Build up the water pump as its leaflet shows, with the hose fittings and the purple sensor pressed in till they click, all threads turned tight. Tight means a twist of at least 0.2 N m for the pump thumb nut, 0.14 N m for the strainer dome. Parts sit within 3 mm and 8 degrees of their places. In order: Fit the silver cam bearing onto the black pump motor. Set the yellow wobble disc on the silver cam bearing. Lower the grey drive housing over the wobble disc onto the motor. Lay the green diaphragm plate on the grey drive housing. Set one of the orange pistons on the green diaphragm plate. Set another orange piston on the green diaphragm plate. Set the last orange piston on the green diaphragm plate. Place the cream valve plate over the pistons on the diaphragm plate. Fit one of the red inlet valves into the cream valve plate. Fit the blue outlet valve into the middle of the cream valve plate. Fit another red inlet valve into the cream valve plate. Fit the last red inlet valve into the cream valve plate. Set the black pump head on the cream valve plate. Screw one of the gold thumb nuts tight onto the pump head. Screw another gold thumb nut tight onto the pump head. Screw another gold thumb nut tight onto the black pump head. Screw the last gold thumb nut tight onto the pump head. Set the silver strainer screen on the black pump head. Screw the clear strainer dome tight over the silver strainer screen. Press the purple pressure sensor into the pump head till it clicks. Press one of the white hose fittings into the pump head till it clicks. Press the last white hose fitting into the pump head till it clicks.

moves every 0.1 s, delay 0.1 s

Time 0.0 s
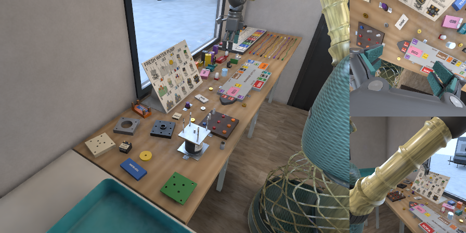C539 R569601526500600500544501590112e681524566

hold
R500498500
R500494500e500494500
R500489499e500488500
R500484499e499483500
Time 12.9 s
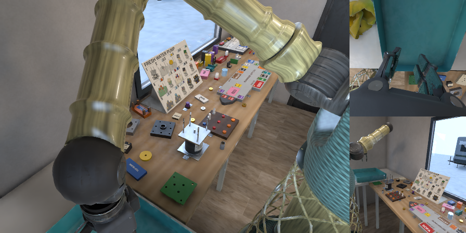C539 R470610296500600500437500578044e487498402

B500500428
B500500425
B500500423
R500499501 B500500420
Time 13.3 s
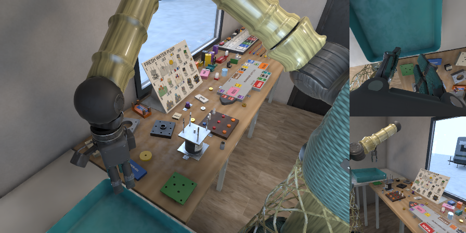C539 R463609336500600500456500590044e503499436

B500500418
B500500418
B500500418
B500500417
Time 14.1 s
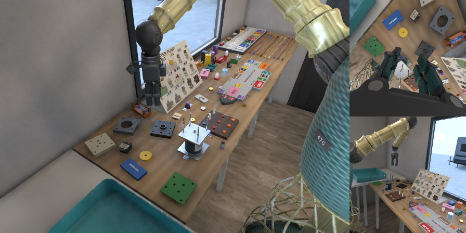C539 R483609430500600500507500600044e572499498

R500500498 B500500428
B500500431
B500500435
B500500440
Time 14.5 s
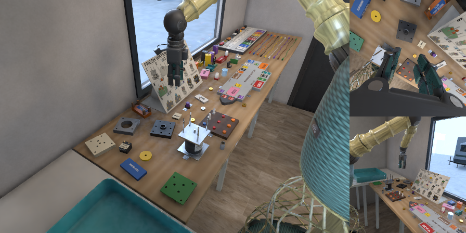C539 R502610459500600500527500596044e598499507

B500500446
B500500451
R499499498 B500500456
B500500462
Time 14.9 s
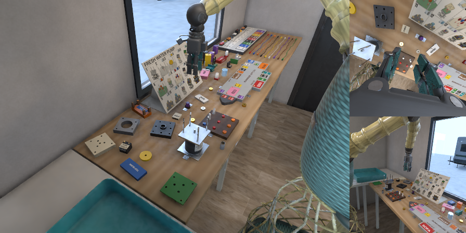C539 R523609482500600500543500590044e626499513

B500500470
R499500499 B500500476
B500500482
R498500499 B500500489
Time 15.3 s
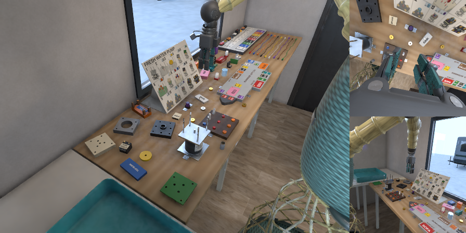C539 R537609494500600500552500585044e644498514

hold
hold
R499501499
R500508499
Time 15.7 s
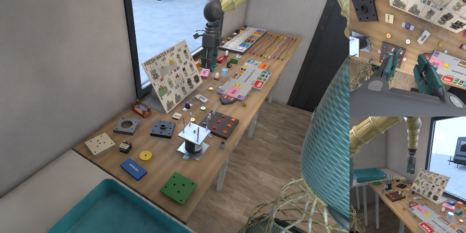C539 R539609495500600500553500585044e644498513

R500518500
R499534500e486512505
R498549499e479518508
R497557499e473521508
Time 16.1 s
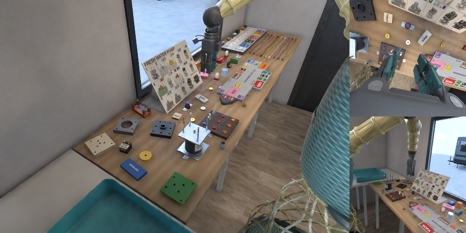C539 R539618495500600500553500585044e641501515

R498560499e471523507
R500560500e472525506
R500557500e473526505
R499549499e476523504
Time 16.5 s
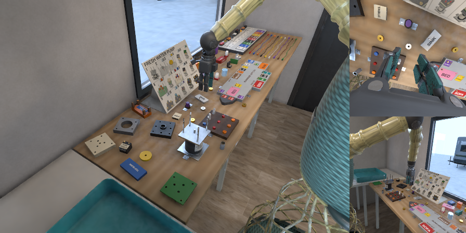C539 R538644495501600500553500585044e628511517

R499539499e480520503
R500528499e486514502
R501519499e491510501
R500510499
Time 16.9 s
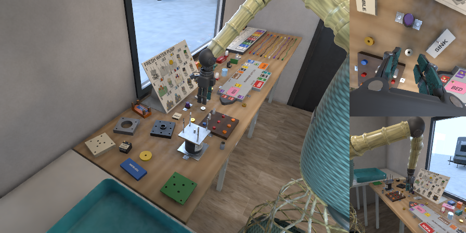C539 R537663495500600500553500585044e618521519

R500505499
hold
hold
hold
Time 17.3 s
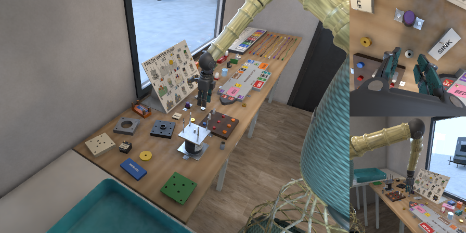C539 R537665495500600500553500585044e617522519

hold
hold
R500500500
hold
R500499501
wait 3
R500506501
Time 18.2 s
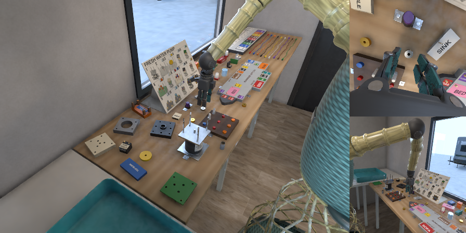C539 R537665495500600500553500585044e617522519

R499512503
R499517503
R500519502e493513502
R500517500
